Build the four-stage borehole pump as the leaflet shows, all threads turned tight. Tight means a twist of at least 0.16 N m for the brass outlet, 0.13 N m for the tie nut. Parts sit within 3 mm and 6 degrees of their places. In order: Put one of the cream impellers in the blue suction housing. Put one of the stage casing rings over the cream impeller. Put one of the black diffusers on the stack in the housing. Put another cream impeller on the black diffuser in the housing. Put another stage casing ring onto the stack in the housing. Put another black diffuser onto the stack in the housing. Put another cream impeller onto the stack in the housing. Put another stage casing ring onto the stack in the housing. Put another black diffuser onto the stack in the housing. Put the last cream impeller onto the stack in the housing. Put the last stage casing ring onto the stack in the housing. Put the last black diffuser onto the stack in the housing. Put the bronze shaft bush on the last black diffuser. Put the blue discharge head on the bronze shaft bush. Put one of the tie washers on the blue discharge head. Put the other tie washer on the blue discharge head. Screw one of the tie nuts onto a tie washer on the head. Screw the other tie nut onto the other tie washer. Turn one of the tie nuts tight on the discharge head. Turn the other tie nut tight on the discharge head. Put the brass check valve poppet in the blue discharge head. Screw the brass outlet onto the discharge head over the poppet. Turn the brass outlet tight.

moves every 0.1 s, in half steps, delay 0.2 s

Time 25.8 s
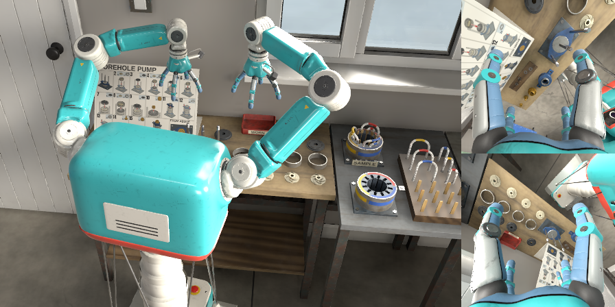C540 R524714577500600500403500526126t500427623i572500623m500572623r428500623e568675521 L459736620500600501597500475126t500573623i573500623m500427623r427500623e389696607

R500502516511504501500
R500504523515504502500
R500506531519504503500
R502504537523506502500
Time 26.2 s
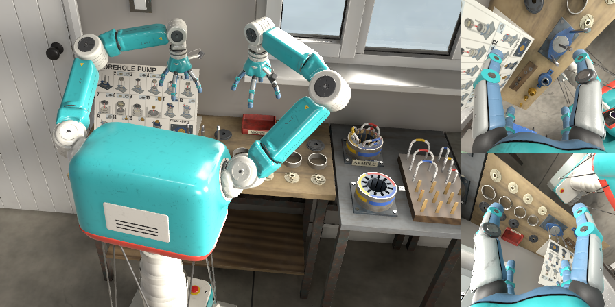C540 R524715580499600506404498527126t500427623i572500623m500572623r428500623e569675521 L459736620500600501597500475126t500573623i573500623m500427623r427500623e389696607

R501502543528506503500
R499500550530504504500
R500498554535504505500e507506494
R499494558539502506500e508506492
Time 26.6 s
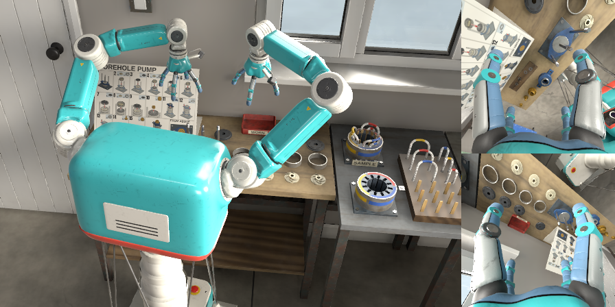C540 R524716590498597524405490530126t500427623i572500623m500572623r428500623e570677521 L459736620500600501597500475126t500573623i573500623m500427623r427500623e389696607

R497486559541500508500e511508493
R493482560544498509500
R489476559546496508500
R486468556548492510500
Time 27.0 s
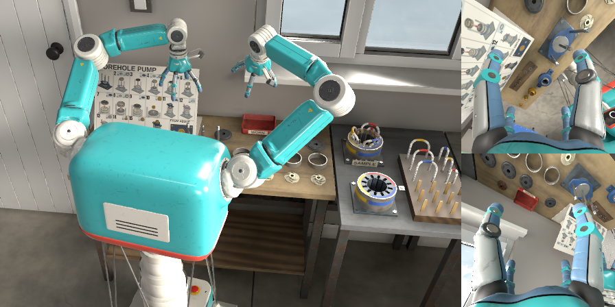C540 R524714604493586551406477526126t500427623i572500623m500572623r428500623e572678520 L459736620500600501597500475126t500573623i573500623m500427623r427500623e389696607

R480462549549486512500
R474458540549482512500e512512491
R467454530551476511500e510510489
R457450518550470509500e512514491
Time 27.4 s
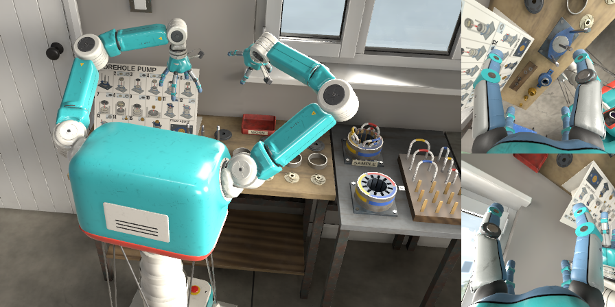C540 R520708615484565574407464511126t500427623i572500623m500572623r428500623e575682520 L459736620500600501597500475126t500573623i573500623m500427623r427500623e389696607

R451450503548466510500e514516492
R444454484546460510500e514516492
R437458467544454509500e514516490
R433466450540448504500e512516493
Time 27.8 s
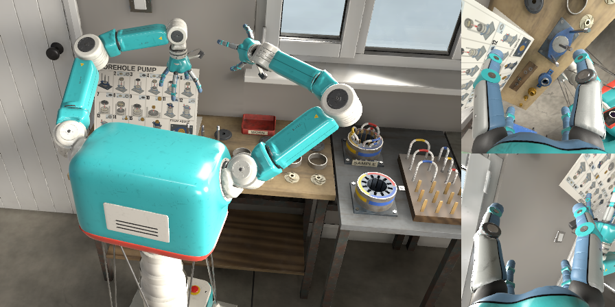C540 R509697619458528586413459471126t500427623i572500623m500572623r428500623e577684518 L459736620500600501597500475126t500573623i573500623m500427623r427500623e389696607

R431474436541444497500e512518497
R430482424546440488500e511518503
R435492420551438476500e507514511
R442508424553440467500e503510518
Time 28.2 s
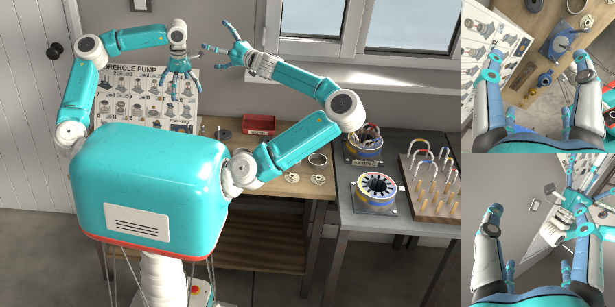C540 R496690609430506571431471434126t500427623i572500623m500572623r428500623e580688516 L459736620500600501597500475126t500573623i573500623m500427623r427500623e389696607

R452522430556444462500e500512525
R466534435558446460500e501516529
R480548441555448458500e501516529
R492562446550450455500e500516529
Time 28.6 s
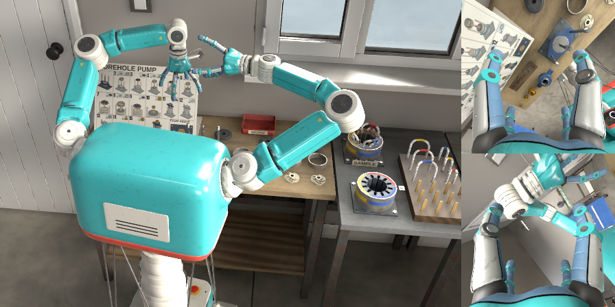C540 R483692592406503534466515407126t500427623i572500623m500572623r428500623e581690520 L459736620500600501597500475126t500573623i573500623m500427623r427500623e389696607

R504570453548452454500e499516527
R517576464546454455500e500516525
R528580474541456454500e501518527
R539582483537458453500e500518525
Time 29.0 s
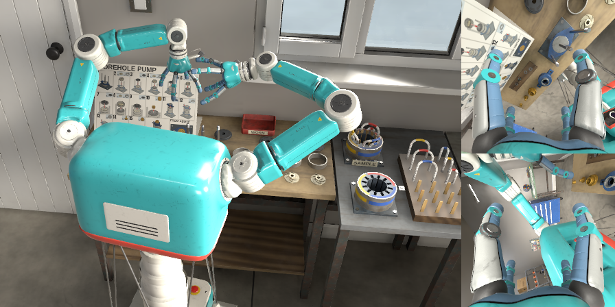C540 R481708579405532499520557420126t500427623i572500623m500572623r428500623e581694525 L459736620500600501597500475126t500573623i573500623m500427623r427500623e389696607

R550580493533462452500e500518523
R557572503531468452500e501520520
R561566511529470455500e501520518
R564560516525474456500e499518519
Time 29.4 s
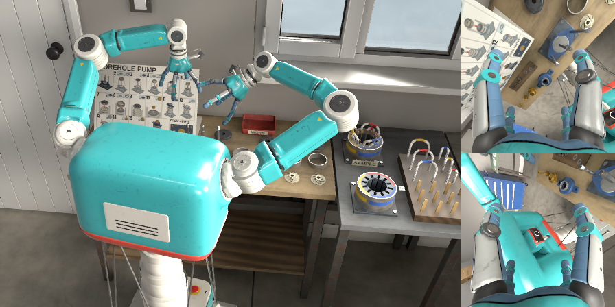C540 R490725576421560486557562446126t500427623i572500623m500572623r428500623e582698530 L459736620500600501597500475126t500573623i573500623m500427623r427500623e389696607

R568552521522478457500e500518516
R566542524518482458500e500518516
R564536524516486460500e500516515
R562528523515488463500e501516512
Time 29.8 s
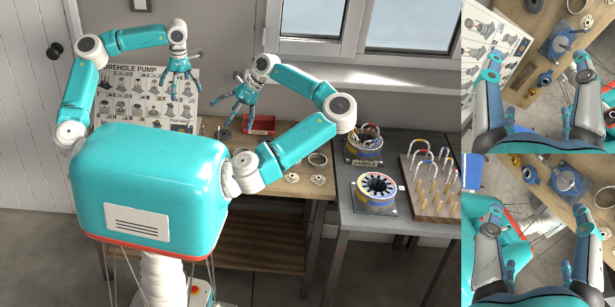C540 R507741580452587488586544474126t500427623i572500623m500572623r428500623e582702534 L459736620500600501597500475126t500573623i573500623m500427623r427500623e389696607

R558522522512490468500e501514510
R553516521511492470500e501516510
R548512518509494473500e499514511
R542508516506496476500e500512508
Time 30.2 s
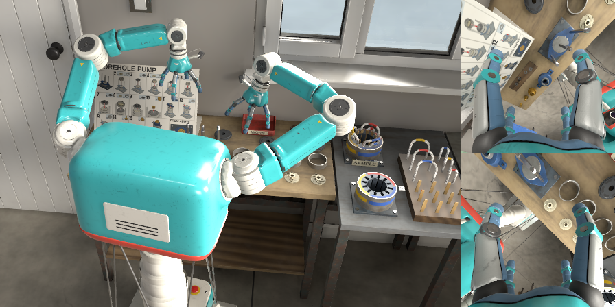C540 R521747586477597494597521485126t500427623i572500623m500572623r428500623e582706537 L459736620500600501597500475126t500573623i573500623m500427623r427500623e389696607

R537504513505498480500e500508506
R529502509504498484500e501508504
R522500506505498488500e501510504
R514500505504500491500e501504502
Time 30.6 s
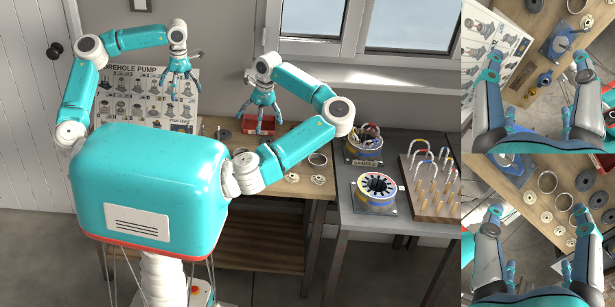C540 R530749590494600498599505489126t500427623i572500623m500572623r428500623e582709538 L459736620500600501597500475126t500573623i573500623m500427623r427500623e389696607

R507500502e499500502
hold
R501498498
hold
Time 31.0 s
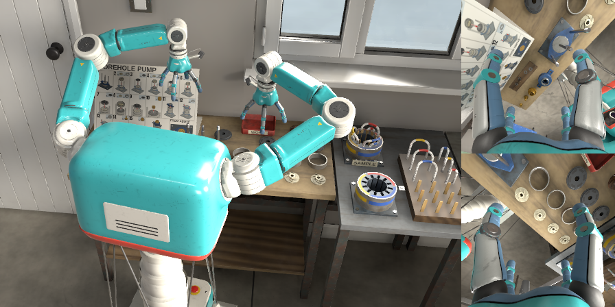C540 R533750591500600500599500489126t500427623i572500623m500572623r428500623e582710539 L459736620500600501597500475126t500573623i573500623m500427623r427500623e389696607

R499496498
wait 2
R499496496
R499494496
hold
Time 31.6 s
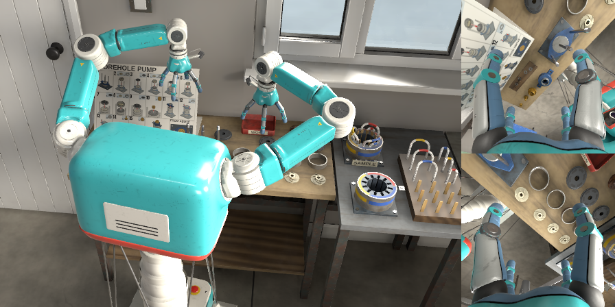C540 R534750591500600500599500489126t500427623i572500623m500572623r428500623e582710539 L459736620500600501597500475126t500573623i573500623m500427623r427500623e389696607

hold
hold
R498530501495500495500t500507500i493500500m500493500r507500500 L469514492500488500500t500492500i492500500m500508500r508500500
R499566504489500490500t500512500i488500500m500488500r512500500 L436534486500474500500t500488500i488500500m500512500r512500500
R498594509487500489500t500511500i489500500m500489500r511500500 L411550485500470500500t500489500i489500500m500511500r511500500
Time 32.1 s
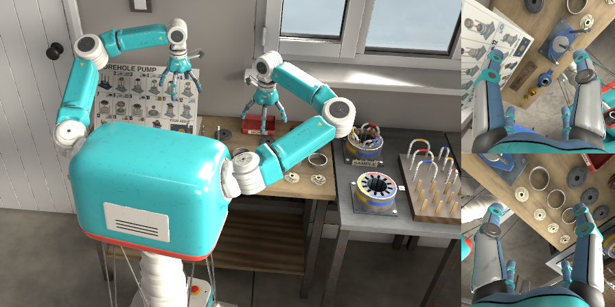C540 R533749591500600500599500489126t500427623i572500623m500572623r428500623e582709539 L459736620500600501597500475126t500573623i573500623m500427623r427500623e389696607

R501608510489500490500t500509499i490500499m500490499r510500499 L398558482500472500500t500491499i489500499m500510499r511500499
R500614508489500490500t500506500i490500500m500490500r510500500 L392560477500472500500t500494500i489500500m500511500r511500500
R498610507489500490500t500505500i496500500m500496500r504500500 L390562478498472501500t500495500i489500500m500511500r511500500
R500592506489500490500t500505500i495500500m500495500r505500500 L390562478498474501500t500495500i488500500m500512500r512500500
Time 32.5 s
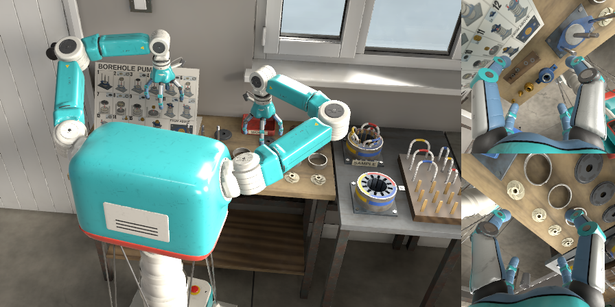C540 R534766592506600492599493490109t500439623i561500624m500561624r439500624e581718545 L444745618500600501600500492108t500561623i561500623m500439623r439500623e370700607

R501568504492498492500t500499500i494500500m500494500r506500500 L392562477500476500500t500494500i488500500m500512500r512500500e398522459
R500534500495498495500t500510501i476500498m500476498r524500498 L392562477500476500500t500492500i488500500m500512500r512500500e402522450
Rt500502500i499500500m500499500r501500500 L392562477498476501500t500491500i488500500m500512500r512500500e406524442
R500496500t500510499i491500499m500491499r509500499 L393564479498476501500t500491500i488500500m500512500r512500500e412524435
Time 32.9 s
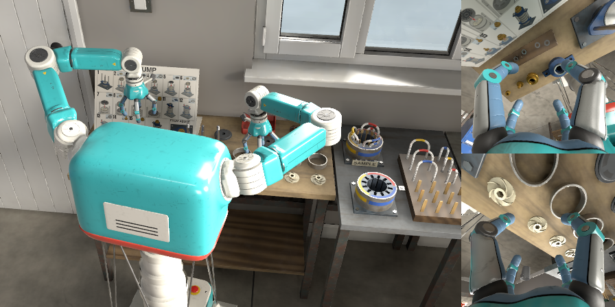C540 R534790594514598483598485491094t500446623i552500623m500552623r448500623e578728552 L417761612500600501599500515086t500553623i546500623m500454623r454500623e346705600

Rt500498499i511500500m500511500r489500500 L393564479501476502500t500492500i488500500m500512500r512500500e418522427
L393564479501476502500t500488500i495500500m500505500r505500500e424518419
L395566479500474500500t500488500i495500500m500505500r505500500
L395566480500474500500t500488500
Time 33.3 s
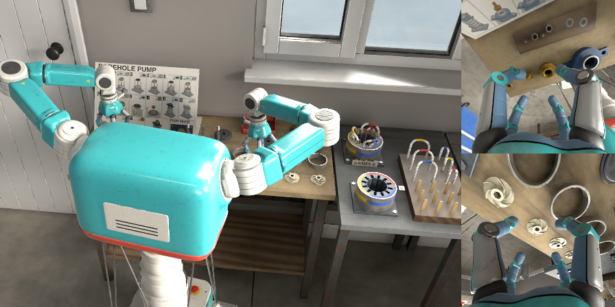C540 R534791594515597482598484492078t500452623i543500623m500543623r457500623e577729552 L397774608500600500595500531065t500544623i534500623m500466623r466500623e326710586

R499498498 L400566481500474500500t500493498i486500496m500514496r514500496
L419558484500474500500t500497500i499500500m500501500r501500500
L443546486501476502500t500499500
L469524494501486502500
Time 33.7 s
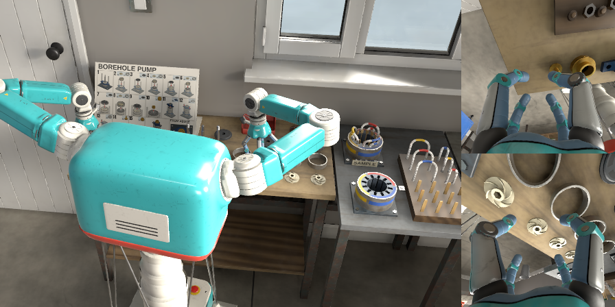C540 R534791594514597482598484492090t500448623i551500623m500551623r449500623e577729552 L371791603500600500586500551042t500529623i526500623m500474623r474500623e314713567

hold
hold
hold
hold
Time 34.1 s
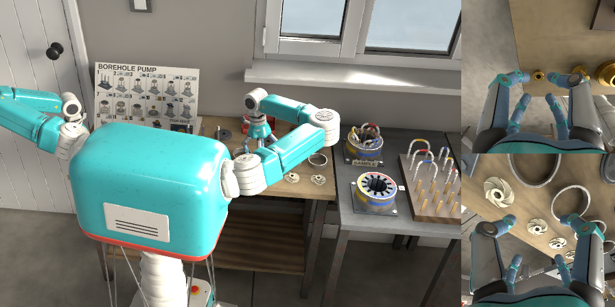C540 R534791594515597482598484492090t500448623i552500623m500552623r448500623e577729552 L363798602500600500580500560042t500528623i527500623m500473623r473500623e312713562

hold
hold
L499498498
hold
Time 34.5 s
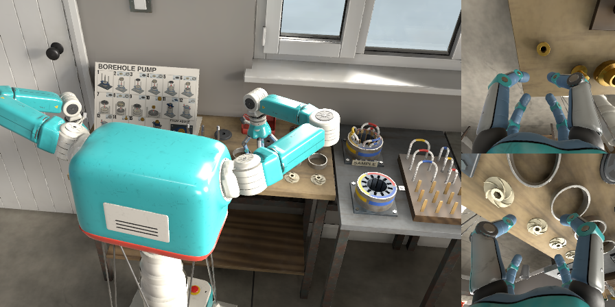C540 R534791594515597482598484492090t500448623i552500623m500552623r448500623e577729552 L363797602500600500580500560042t500528623i527500623m500472623r473500623e312713562

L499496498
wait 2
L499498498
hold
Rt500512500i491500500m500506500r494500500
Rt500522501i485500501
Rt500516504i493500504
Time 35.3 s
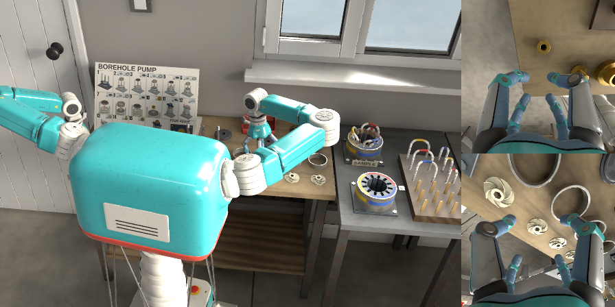C540 R534791594515597482598484492090t500448623i552500623m500552623r448500623e577729552 L363797601500600500580500560042t500528623i527500623m500472623r473500623e312713562

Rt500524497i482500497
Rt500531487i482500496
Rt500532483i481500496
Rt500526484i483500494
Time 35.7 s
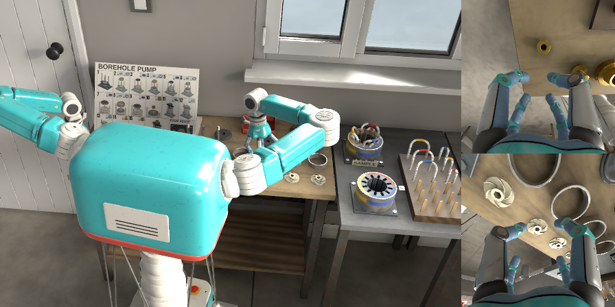C540 R534791594515597482598484492074t500469625i540500625m500557623r443500623e577729552 L363797601500600500580500560042t500528623i527500623m500472623r473500623e312713562

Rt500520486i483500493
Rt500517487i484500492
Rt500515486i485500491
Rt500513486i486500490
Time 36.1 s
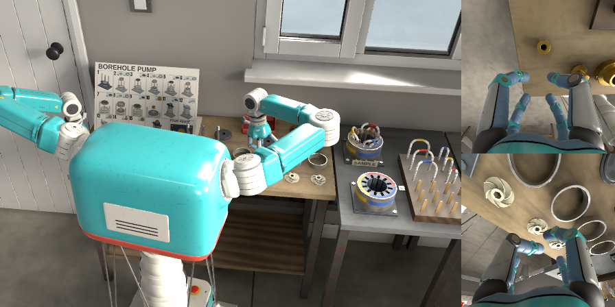C540 R534791594515597482598484492038t500506606i517500618m500557623r443500623e577729552 L363797601500600500580500560042t500528623i527500623m500472623r473500623e312713562

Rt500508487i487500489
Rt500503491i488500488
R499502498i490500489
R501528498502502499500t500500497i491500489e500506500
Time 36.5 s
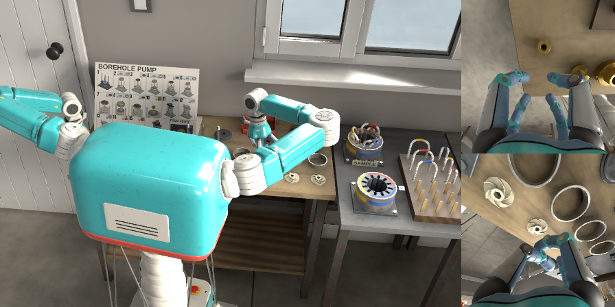C540 R534791594515597482598484492021t500523589i500500607m500557623r443500623e577729552 L363797601500600500580500560042t500528623i527500623m500472623r473500623e312713562

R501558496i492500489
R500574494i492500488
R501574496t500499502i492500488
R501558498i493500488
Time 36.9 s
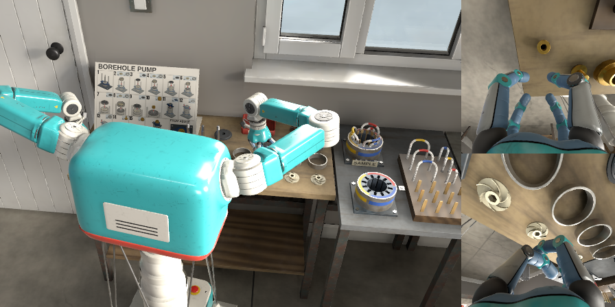C540 R534796593515597483598484491020t500524582i493500600m500557623r443500623e577731553 L363797601500600500580500560042t500528623i527500623m500472623r473500623e312712562

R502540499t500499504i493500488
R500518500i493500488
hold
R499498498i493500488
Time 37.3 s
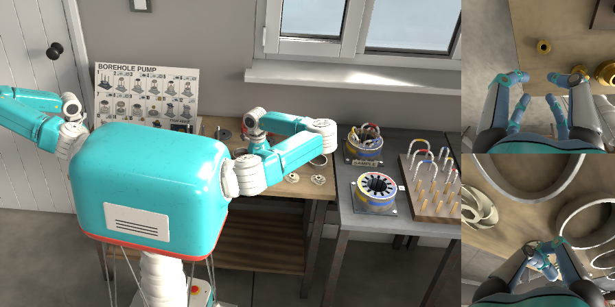C540 R535811593515597483598484491019t500524580i491500597m500557623r443500623e576738553 L363797601500600500580500560042t500528623i527500623m500472623r473500623e312712562

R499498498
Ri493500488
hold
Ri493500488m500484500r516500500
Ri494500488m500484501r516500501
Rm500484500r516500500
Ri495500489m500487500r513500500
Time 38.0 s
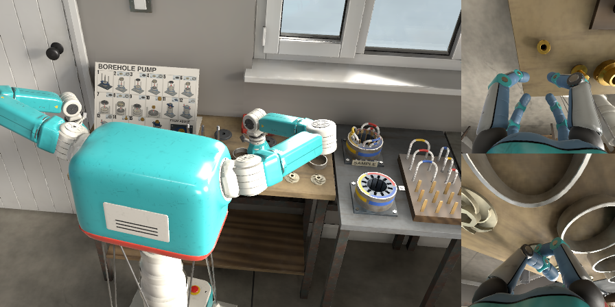C540 R534812593515597483598484491017t500525581i488500593m500555623r445500623e576739553 L363797601500600500580500560042t500528623i527500623m500472623r473500623e312712562

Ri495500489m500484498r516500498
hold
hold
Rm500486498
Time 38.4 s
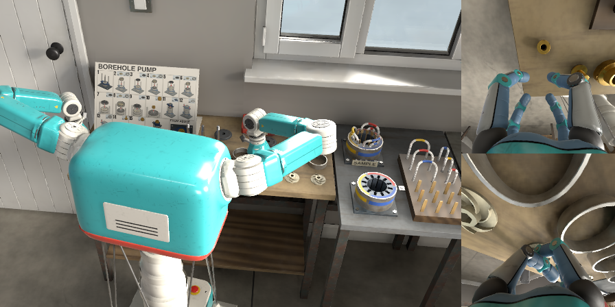C540 R534812593515597483598484491006t500525579i487500593m500545624r455500624e576739553 L363797601500600500580500560042t500528623i527500623m500472623r473500623e312712562

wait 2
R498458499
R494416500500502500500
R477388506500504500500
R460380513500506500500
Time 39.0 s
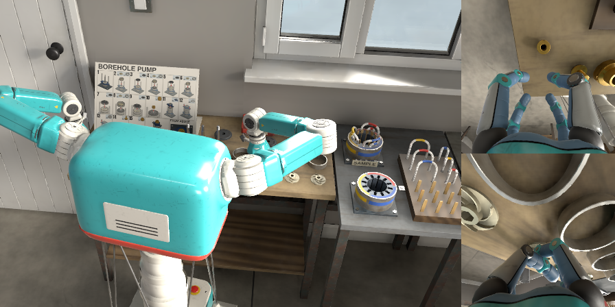C540 R534811592515597483598484491006t500525580i487500592m500545624r456500624e577737553 L363797601500600500580500560042t500528623i527500623m500472623r473500623e312712562

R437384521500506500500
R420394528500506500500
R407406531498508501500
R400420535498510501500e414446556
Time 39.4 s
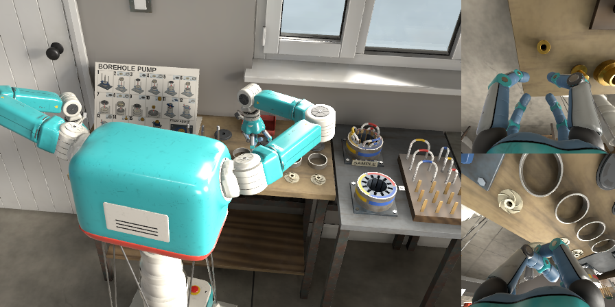C540 R526784596514598483598484487006t500525580i487500592m500545624r456500624e573726557 L363797601500600500580500560042t500528623i527500623m500472623r473500623e312712562

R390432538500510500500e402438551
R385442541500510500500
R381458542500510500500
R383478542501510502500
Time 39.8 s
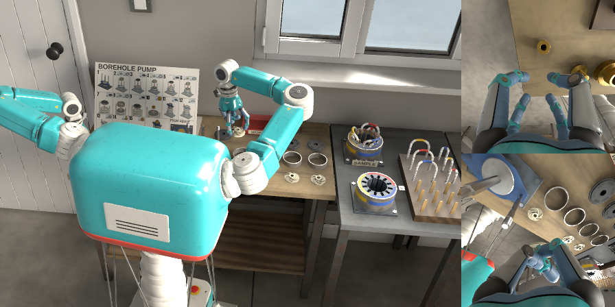C540 R507768603513597481597484481006t500525579i487500592m500545624r456500624e554714569 L363797601500600500580500560042t500528623i527500623m500472623r473500623e312712562

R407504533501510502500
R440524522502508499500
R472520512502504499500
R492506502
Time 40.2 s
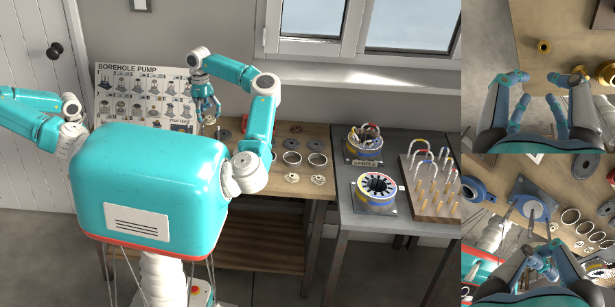C540 R479762612511597480595484473006t500525580i487500592m500545624r456500624e530713577 L363797601500600500580500560042t500528623i527500623m500472623r473500623e312712562

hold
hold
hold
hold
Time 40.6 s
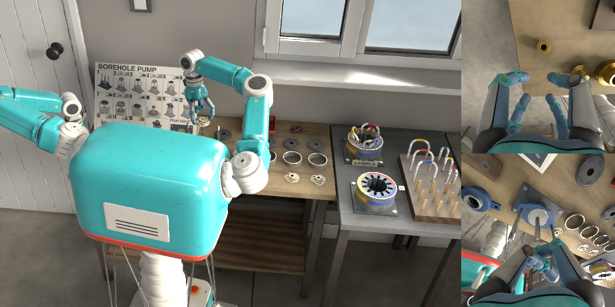C540 R476765614511597480594484471006t500525579i487500592m500545624r456500624e526714578 L363797601500600500580500560042t500528623i527500623m500472623r473500623e312712562

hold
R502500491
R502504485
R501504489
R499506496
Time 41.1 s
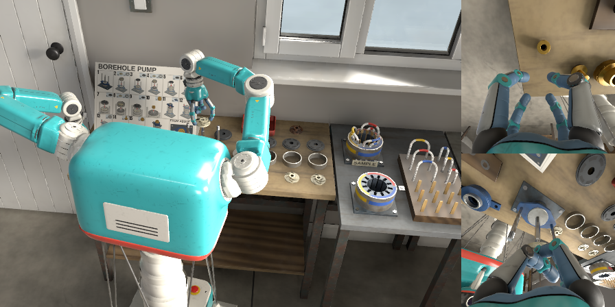C540 R476766613511597480594484471006t500525579i487500592m500545624r456500624e527714578 L363797601500600500580500560042t500528623i527500623m500472623r473500623e312712562

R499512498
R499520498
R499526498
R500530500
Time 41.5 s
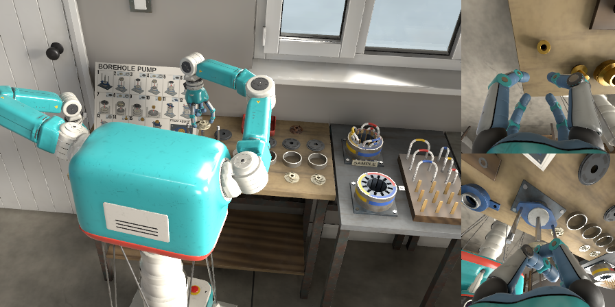C540 R476768612511597480594484471006t500525580i487500592m500545624r456500624e528715578 L363797601500600500580500560042t500528623i527500623m500472623r473500623e312712562

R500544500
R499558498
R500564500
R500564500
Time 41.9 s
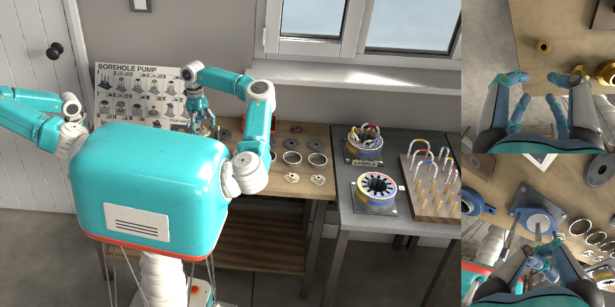C540 R476777612511597480594484471006t500525579i487500592m500545624r456500624e528720579 L363797601500600500580500560042t500528623i527500623m500472623r473500623e312712562

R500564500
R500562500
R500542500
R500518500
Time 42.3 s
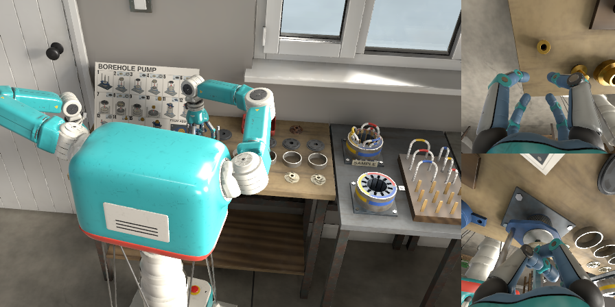C540 R476792612511597480594484472006t500525580i486500591m500545624r456500624e528728580 L363797601500600500580500560042t500528623i527500623m500472623r473500623e312712562

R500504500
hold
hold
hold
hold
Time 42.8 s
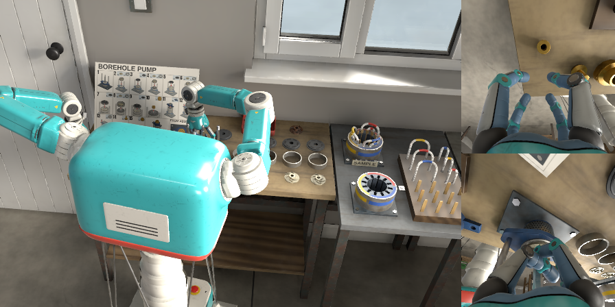C540 R476797612511597480594484471006t500525580i486500591m500545624r456500624e528731580 L363797601500600500580500560042t500528623i527500623m500472623r473500623e312712562

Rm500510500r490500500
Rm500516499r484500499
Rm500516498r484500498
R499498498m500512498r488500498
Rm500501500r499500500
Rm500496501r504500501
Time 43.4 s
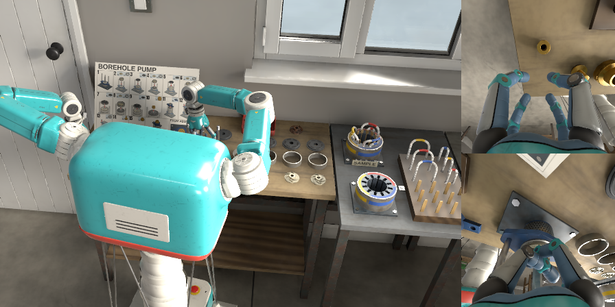C540 R476797612511597480594484471018t500525579i486500591m500557623r444500623e528731580 L363797601500600500580500560042t500528623i527500623m500472623r473500623e312712562

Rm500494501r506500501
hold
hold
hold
